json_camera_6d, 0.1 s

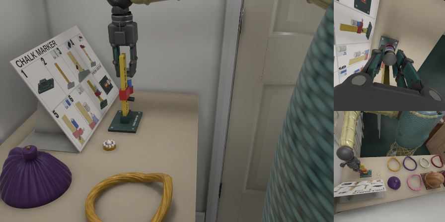R -132 -134 987, 1 90 44, 99 3 -10, 29. Camera 518, 1 -88 -47
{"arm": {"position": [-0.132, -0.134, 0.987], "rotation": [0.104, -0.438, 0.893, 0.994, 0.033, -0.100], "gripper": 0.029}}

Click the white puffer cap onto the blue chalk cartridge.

{"arm": {"position": [-0.132, -0.134, 0.987], "rotation": [0.105, -0.439, 0.893, 0.994, 0.034, -0.100], "gripper": 0.052}}
